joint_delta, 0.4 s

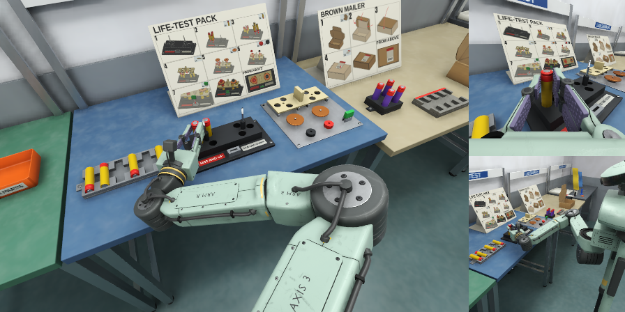R joints 67 99 -108 128 -2 -95 -70, 798 -182 90, 82 -58 0, -58 -82 -1, 21. Torso joints 600. Base. Camera 302 -112 517, 63 -23 -74, -40 -91 -5

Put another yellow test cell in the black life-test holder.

R494486479493480496509496 B500500500
